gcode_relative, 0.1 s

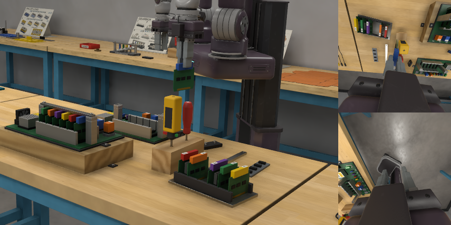R 156 -477 1129, 0 0 -100, -75 -66 0, 40. L 264 409 1194, 0 2 -100, 59 -81 -2, 11. Base. Camera 624 1849 1415, -21 -95 -24, -98 21 4

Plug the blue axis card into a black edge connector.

T1 G91 G1 X0.0 Y-0.4 Z-0.1
T2 G91 G1 X5.1 Y-25.2 Z-0.1 A0.1 B0.1 C0.2 S0.0
